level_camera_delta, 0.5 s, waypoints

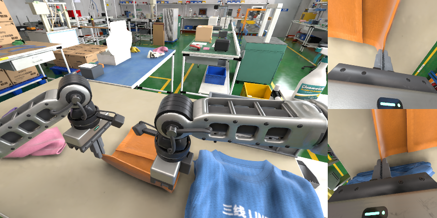R 11 362 210, -4 100 3, 35 -2 94, 3. L -193 362 298, 0 100 2, -35 2 -94, 3. Base. Head 20 34. Camera 447, 0 57 82, 100 0 0

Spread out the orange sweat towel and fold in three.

R520470550498500507498 L520470550493500502497 B500500500
